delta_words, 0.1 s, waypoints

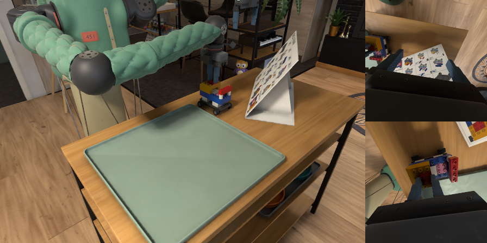R 115 424 963, 0 100 0, 63 0 -78, 25. L 282 258 1202, 0 100 0, 82 0 57, 110. Base. Camera 558, -2 55 83, 100 3 0

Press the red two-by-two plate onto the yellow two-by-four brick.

R down 7 ccw 1 close 24 L right 1 tipaway 0 B500500500
